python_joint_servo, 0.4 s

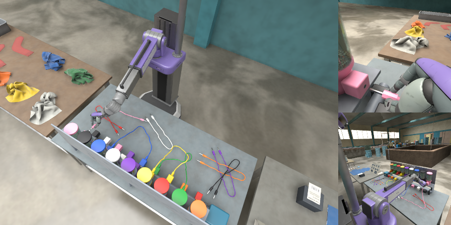R joints -12 82 184 -47 -65 125, 825 28 158, 56 2 -83, 5 -100 0, 0, tips 15 36 122, 16 60 122, 7 33 70, -8 28 63, -17 31 55. Torso joints 704. Base. Camera 1132 762 1309, -50 -26 -83, -53 84 6
arm.servo_j([-0.202, 1.440, 0.184, -0.828, -1.128, 2.179])
arm.gripper.move(0.000)
arm.move_thumb(0.015, 0.036, 0.122)
arm.move_index(0.016, 0.060, 0.122)
arm.move_middle(0.007, 0.033, 0.070)
arm.move_ring(-0.008, 0.028, 0.063)
arm.move_little(-0.017, 0.031, 0.055)
torso.move(0.704)
base.move(0.000, 0.000, 0.000)

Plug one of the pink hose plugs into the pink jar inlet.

arm.servo_j([-0.202, 1.437, 0.193, -0.842, -1.137, 2.195])
arm.move_thumb(0.018, 0.054, 0.115)
arm.move_index(0.018, 0.047, 0.118)
arm.move_little(-0.016, 0.031, 0.056)
